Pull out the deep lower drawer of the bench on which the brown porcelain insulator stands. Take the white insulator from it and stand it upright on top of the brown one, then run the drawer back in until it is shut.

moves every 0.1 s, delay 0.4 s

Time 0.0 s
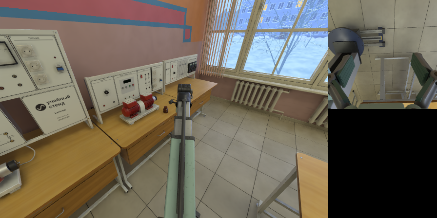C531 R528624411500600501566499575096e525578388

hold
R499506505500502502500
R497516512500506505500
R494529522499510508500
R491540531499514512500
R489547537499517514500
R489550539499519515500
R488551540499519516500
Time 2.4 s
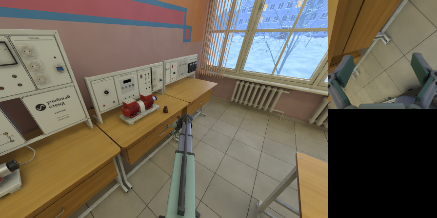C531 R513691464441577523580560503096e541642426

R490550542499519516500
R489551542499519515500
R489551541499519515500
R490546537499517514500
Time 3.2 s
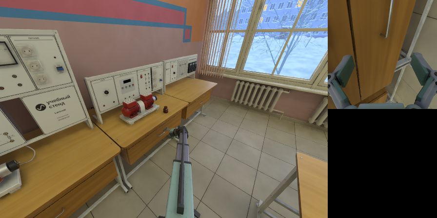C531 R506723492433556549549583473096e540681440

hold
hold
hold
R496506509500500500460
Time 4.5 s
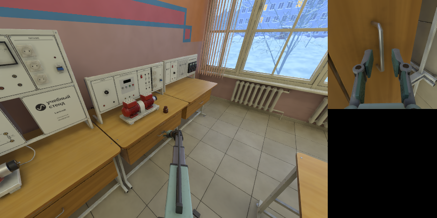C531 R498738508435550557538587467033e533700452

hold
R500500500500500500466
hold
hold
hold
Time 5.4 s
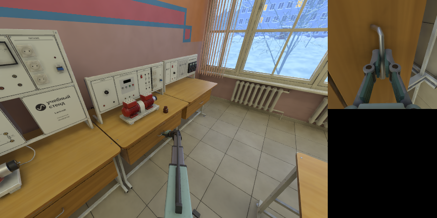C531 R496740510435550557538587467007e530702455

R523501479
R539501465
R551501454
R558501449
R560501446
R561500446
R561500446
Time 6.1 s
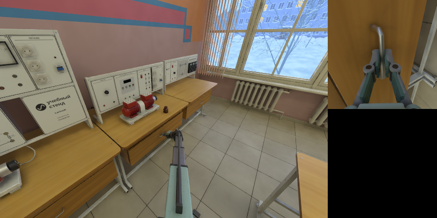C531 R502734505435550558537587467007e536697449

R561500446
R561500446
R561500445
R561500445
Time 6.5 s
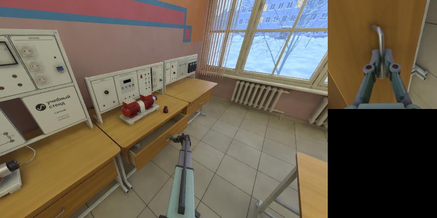C531 R519734490435549558537587467007e551697435

R561500445
R559500447
R552500453
R542500461
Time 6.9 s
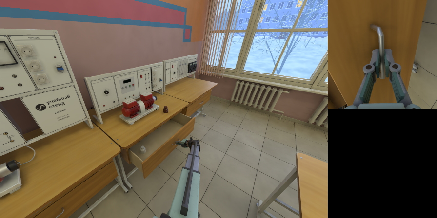C531 R538734473435549557537587467007e567696420

R528500473
hold
hold
hold
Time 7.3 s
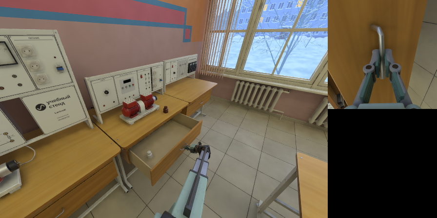C531 R555734458435549557537587467007e582696405

hold
R504500494499500499540
R506498492500500499540
R510489487500499497540
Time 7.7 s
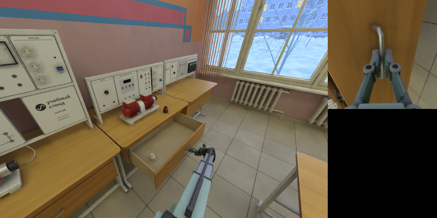C531 R562734452435550557537587467007e587696400

R511477484501498495540
R507461480501495491540
R499449476501492487540
R484444476501490483531
R469444479502490481500
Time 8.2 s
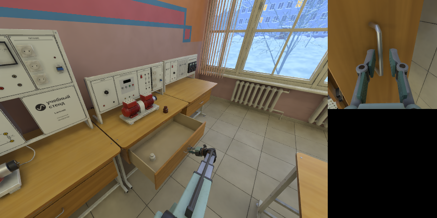C531 R562739452435550557538586467037e587700400

R456449485502489481500
R447454490502489481500
R440460495502489481500
R436466499502489481500
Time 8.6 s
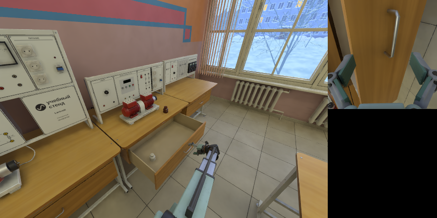C531 R563725445438558553551581472095e586684395

R433474502503489481500
R431483504503489481500
R430495505503489481500
R430507506502489481500
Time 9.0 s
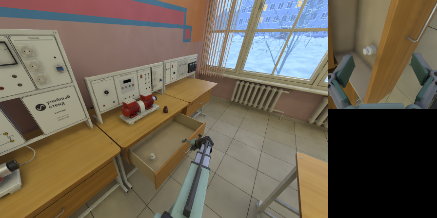C531 R547710441446570547570568480095e567664393

R432519505502489481500
R435530504502490482500
R440539502502490483500
R444545501502491484500
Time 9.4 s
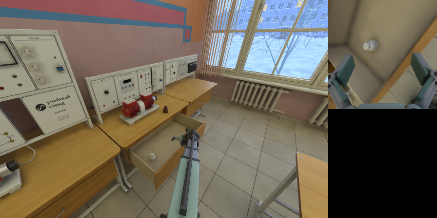C531 R528703442455578543584554490095e543654394

R447550499502491484500
R448552498502491484500
R450554498502491484500
R453554498502491484500
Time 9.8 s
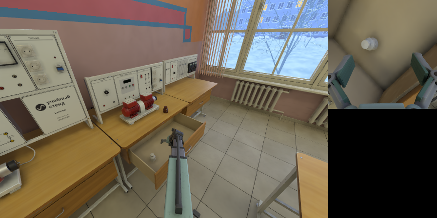C531 R504711444469586540594533503095e520657397

R460548497501491486500
R468539498501493489500
R480524498501495493500
hold
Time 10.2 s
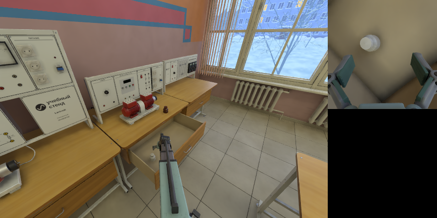C531 R487727444481590540598515513095e500669397

hold
hold
hold
R497513503500498500500
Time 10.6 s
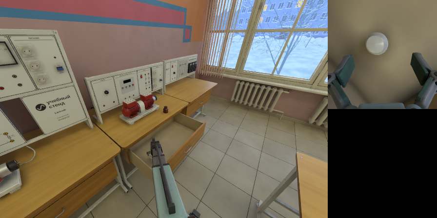C531 R477740443490591540598502521095e486680398

R493525507501496500500
R491538511501494500500
R491543514501494500500
R493540514
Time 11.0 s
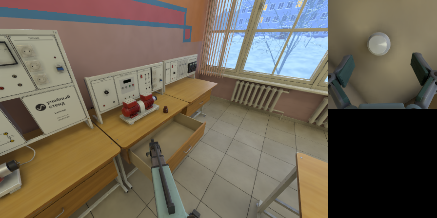C531 R475742443491591540597500522095e485681397

R495533512
R497521508
hold
hold
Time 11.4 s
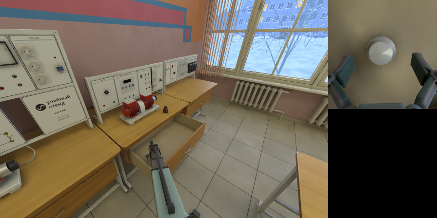C531 R473752446489591540596500527095e484690400

hold
hold
R500500500500500500460
R500500500500500500460
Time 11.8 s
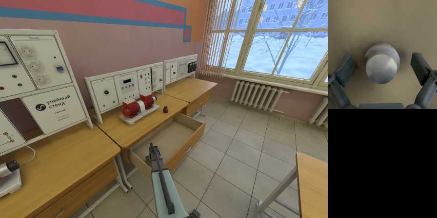C531 R472760449488591540596500529095e483698404

R500500500500500500460
R500500500500500500460
R500500500500500500460
R500500500500500500490
R500500500500500500490
R500500500500500500490
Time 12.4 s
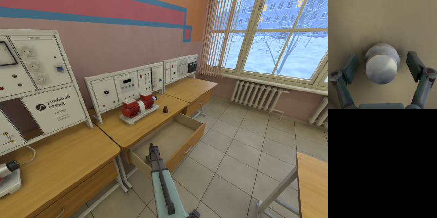C531 R472761449488591540596500529072e483698404

R502493501500499500500
R507482504500498500500
R513465508500497500500
R518450513500496500500
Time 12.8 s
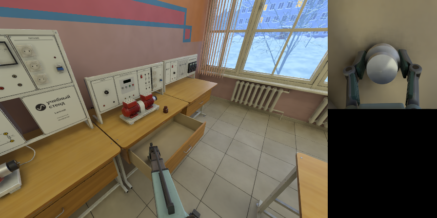C531 R472760449488591540596500529056e483698404

R522440516500495500500
R524436518501496500500
R525434520501496500500
R524435521501496500500
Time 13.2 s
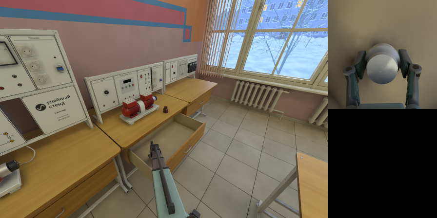C531 R475749449487591540595500531056e486688403

R524434522500496500500
R524435523500496500500
R524435523500496500500
R523435524500496500500
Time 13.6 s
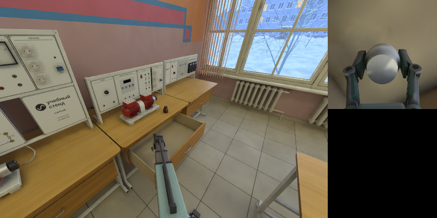C531 R481737455486591539594500535056e492677409

R522435524501496500500
R522435526501495500500
R521436527501494500500
R519436529500493500500
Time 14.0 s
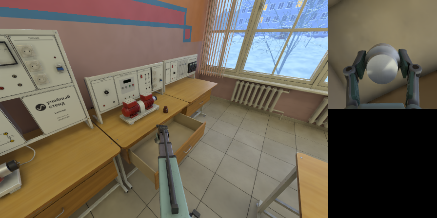C531 R489713463484591538592500540056e499659416

R515438533500491500500
R510440538500489500500
R504444545500488501500
R498448550500488501500
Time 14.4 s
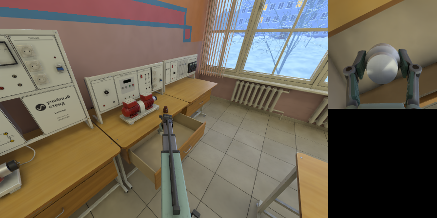C531 R496693472481591538589500545056e506642424

R494453554500490500500
R490457556500492500500
R488462553501494500500
R488470546501495500500
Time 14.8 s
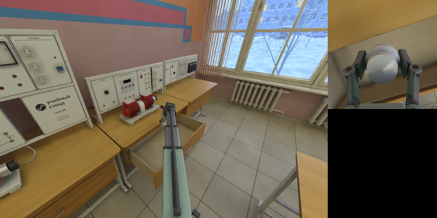C531 R499676482478591535584500554056e512625437

R490479533
R494488519500498500500
R497494508
hold
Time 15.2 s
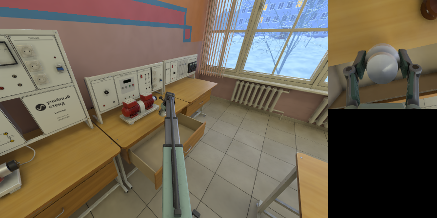C531 R496660501474591533578500563056e511613456

hold
hold
R503495511
R507491523
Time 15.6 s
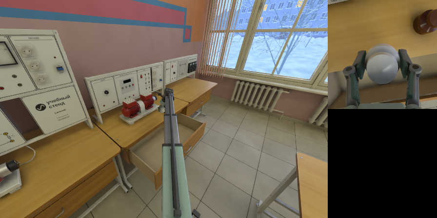C531 R496651506473591532577500564056e511603463

R512487540500499500500
R516485552
R518488560
R519495562
R518508558
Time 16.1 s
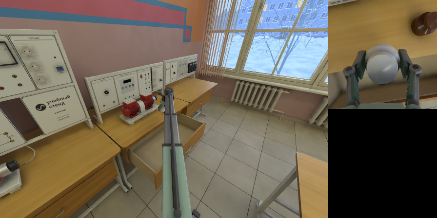C531 R495655511473591532576500565056e510607468

R516519550
R511525536501499500500
R507525522
R504520510
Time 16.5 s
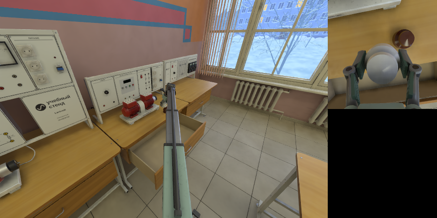C531 R500652528473591531576500565056e515604486

R502514504
R501509501
hold
hold
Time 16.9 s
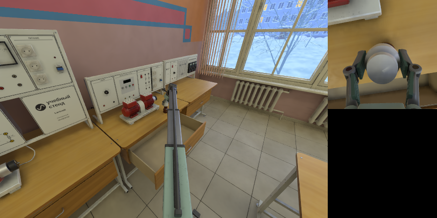C531 R505652539472591532576500566056e520604497

R500501499499500500524
hold
hold
R500501500
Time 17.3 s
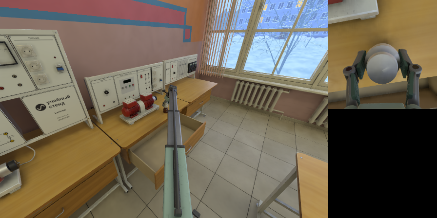C531 R505663543472591532575500566056e519613500

hold
hold
R501500499
R509498490
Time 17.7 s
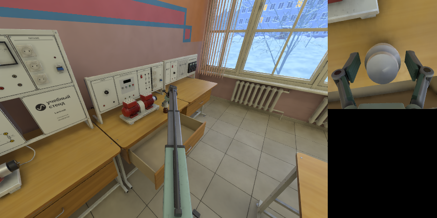C531 R505663543472591531575500566080e519613500

R519496479501500500500
R529495466502500501500
R536498457503499503500
R539507450505499505500
R541516446506498506500
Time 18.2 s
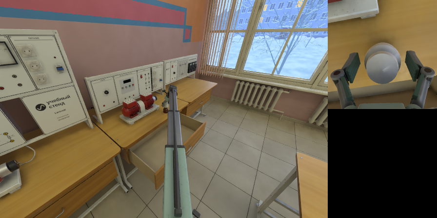C531 R505663542472591531575500566080e520613499

R540525444506498506500
R539529444506498506500
R537533445506498506500
R537534445506498506500
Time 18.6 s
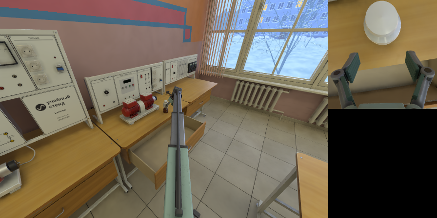C531 R516662530470589534575500566080e530614486

R538534446506499506500
R538535445506499507500
R538534446506499507500
R538534445506498507500
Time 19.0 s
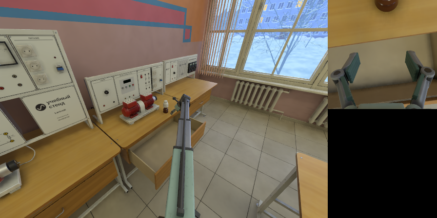C531 R528671512463584539573500568080e545624465

R538534445507498506500
R538534445507498506500
R537535446507498507500
R536536447507498507500
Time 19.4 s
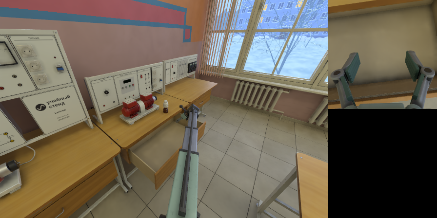C531 R540682494457578544572501569080e558637445

R534540447507498508500
R530544449508498508500
R524550453509497509500
R515556460509497509500
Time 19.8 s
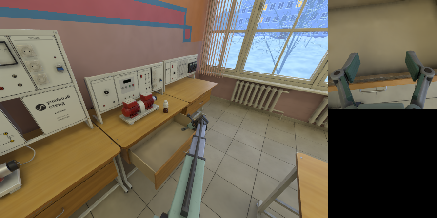C531 R553693477450571549571501571080e572650426

R502560473509497510500
R490560486509497509500
R481547501507498507500
R476531512505499505500
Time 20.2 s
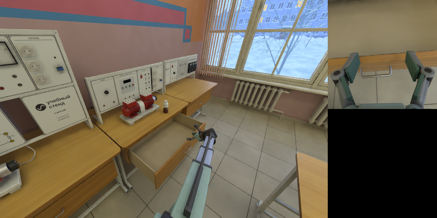C531 R563707460443562554569501573080e583666408

R470516522
R464508530
R456504538
R446503547
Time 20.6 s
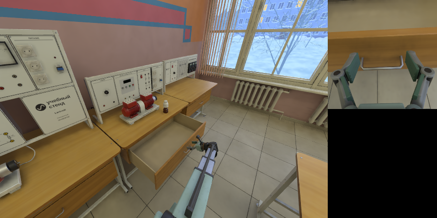C531 R562723454436551557567500575080e586688401

R441503552
R439503554500500499496
R439503554
R439503554
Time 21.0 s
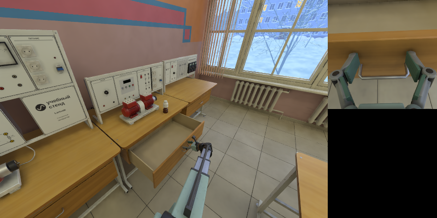C531 R551729462433546558566500575082e579693408

R439503554
R438503555
R438503555
R438503555499501500496
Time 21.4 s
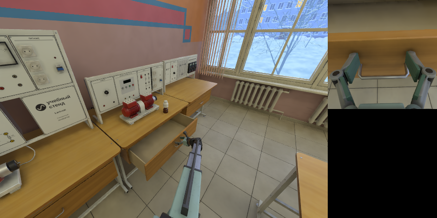C531 R534729477433546558566500575080e564694422

R440503553499501500509
R443503550
R453502542
R463502533
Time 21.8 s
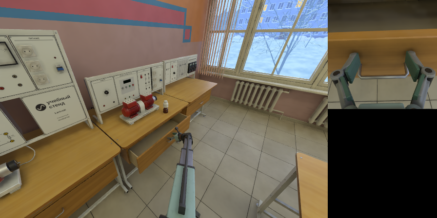C531 R516729493433546558566500575080e548694438

R472502525
R478502520
R485502515
hold
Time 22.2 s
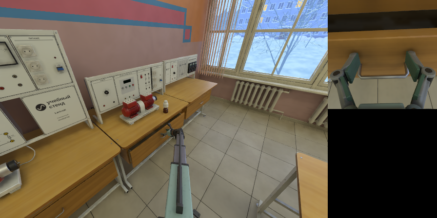C531 R499729508433547558566500575081e534695452

R495502506500500499497
hold
hold
R495502506500501499500
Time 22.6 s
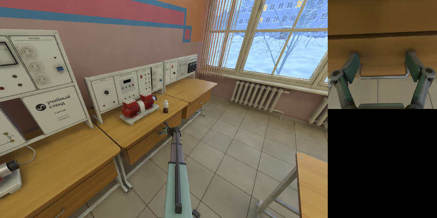C531 R492729514433546558566500575081e528695457

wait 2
R501501500500501499514
R510501492
R522498482
R534494472
